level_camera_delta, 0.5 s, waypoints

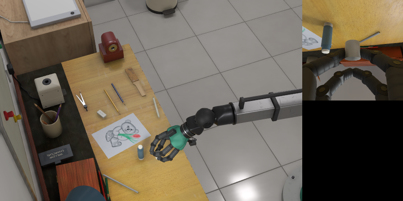R -24 1519 991, -73 67 -15, 19 0 -98, 18, tips 18 -16 146, 18 17 146, -18 5 145, -18 -5 145. Camera 1644, -2 77 63, 100 3 0

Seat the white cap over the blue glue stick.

R432499552500508500485t500522490i500469484m500472482r500528482
